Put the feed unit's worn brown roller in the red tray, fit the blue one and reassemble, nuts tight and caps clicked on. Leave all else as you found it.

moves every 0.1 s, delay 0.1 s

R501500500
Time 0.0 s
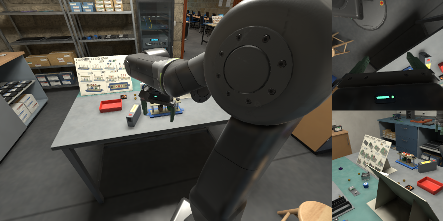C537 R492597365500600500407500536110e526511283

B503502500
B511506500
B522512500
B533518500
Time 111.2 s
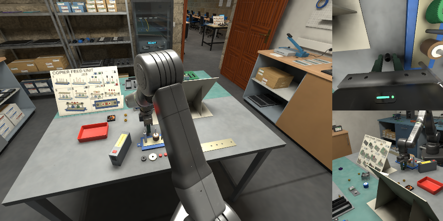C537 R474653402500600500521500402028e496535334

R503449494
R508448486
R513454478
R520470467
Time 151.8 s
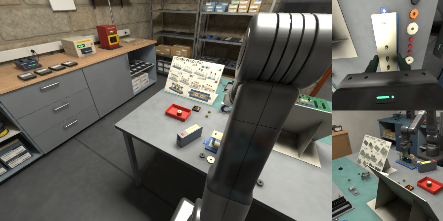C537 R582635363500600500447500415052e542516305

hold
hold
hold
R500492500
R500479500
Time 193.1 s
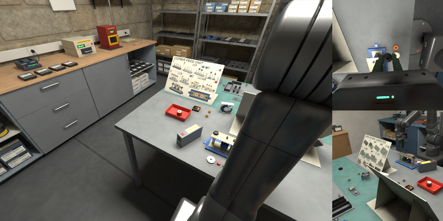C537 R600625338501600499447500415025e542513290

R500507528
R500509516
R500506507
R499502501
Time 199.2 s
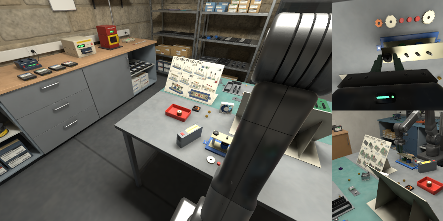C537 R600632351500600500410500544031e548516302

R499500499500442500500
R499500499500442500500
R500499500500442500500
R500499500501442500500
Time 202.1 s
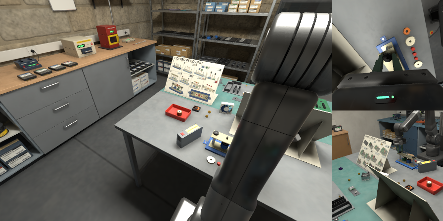C537 R600632351500600500412500452024e548516302

R500500498500559500500
R500500498500559500500
R500500498500559501500
R500500498500559501500
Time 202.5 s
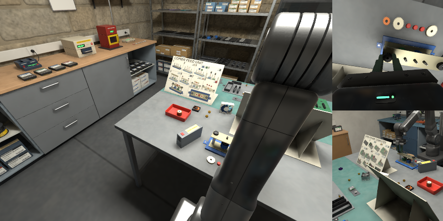C537 R600632351500600500408500539024e548516301

R500500498500558501500
R499500499500558501500
R499500499500559500500
R499500499500559500500
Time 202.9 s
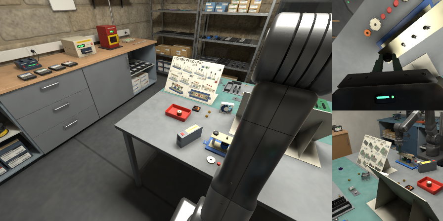C537 R600632351500600500472500596024e548516302

R499500499500559501500
R499500499500559500500
R500500499500559500500
R500500499500558500500
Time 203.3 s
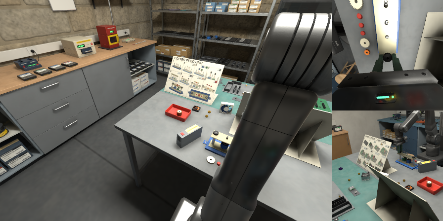C537 R600633351500600500557500582024e548516302

R500500499500558500500
R500500499500559500500
R500500499500557500500
R500500499500546500500
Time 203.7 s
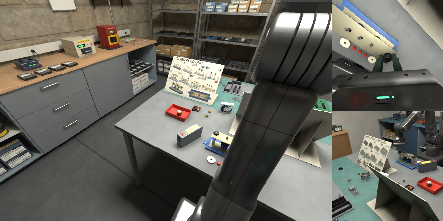C537 R600633351500600500600500507024e548516302

R500500499500533500510
R500500499500518500506
R500500499500506500500
hold
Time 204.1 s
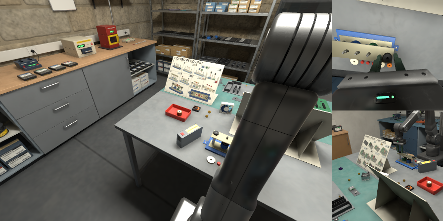C537 R600633351500600500594500466034e548516302

R499499500500498500500
R499499500500487500500
R500499500500474500500
R500500499500460500500
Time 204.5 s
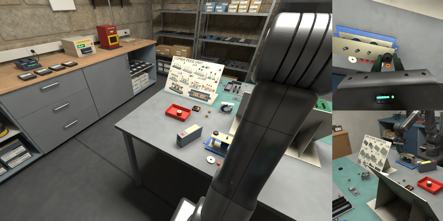C537 R600633351500600500598500479030e548516302

R500500499500448500500
R499500500500443500500
R499499500501442500500
R499499499501441500500
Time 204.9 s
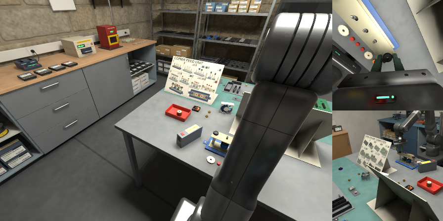C537 R600633351500600500584500554030e548516302

R500499499500441500500
R500500500500442500500
R500500500500442500500
R500500499500442500500
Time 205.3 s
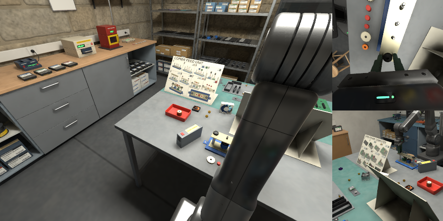C537 R600633351500600500511500599030e548516302

R499499499500442500500
R499499499500442500500
R499500499500442500500
R500500500500442500500
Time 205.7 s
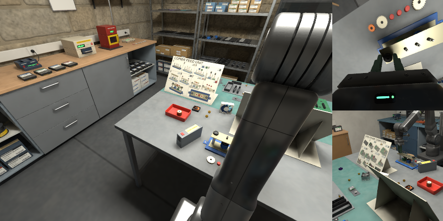C537 R600633351500600500430500572030e548516302

R500499500500442500500
R500499499500441500500
R499500499500441500500
R499500500500442500500
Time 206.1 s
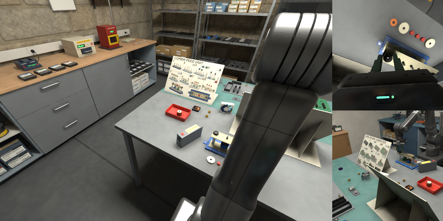C537 R600633351500600500400500491030e548516302

R500500500500442500500
R500499499501442500500
R500499499501442500500
R499499499500442499500
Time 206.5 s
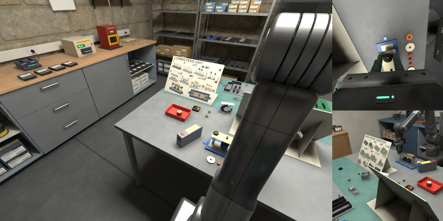C537 R600633351500600500444500417030e548516302

R499500500500442499500
R499500500500442500500
R500500499500444500500
R500499499500454500500
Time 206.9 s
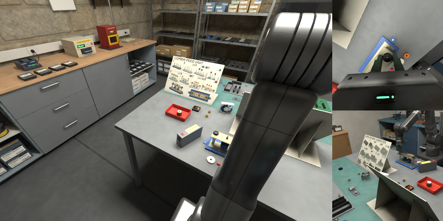C537 R600633351500600500528500404030e548516302

R500499500500466500469
R500499500500480500500
R499500499500491500500
hold
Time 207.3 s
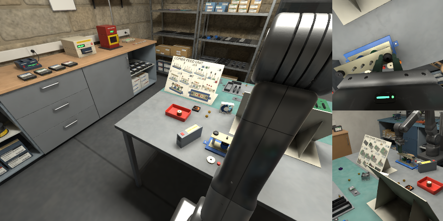C537 R600633351500600500566500425025e548516302

hold
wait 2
R500500499500512500500
R500500499500527500500
R500500499500542500500
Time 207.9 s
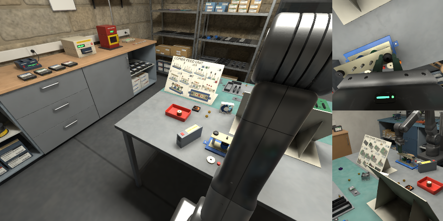C537 R600633351500600500562500422024e548516302

R500500499500553500500
R500500499500557500500
R500500499500558500500
R500500499500559500500
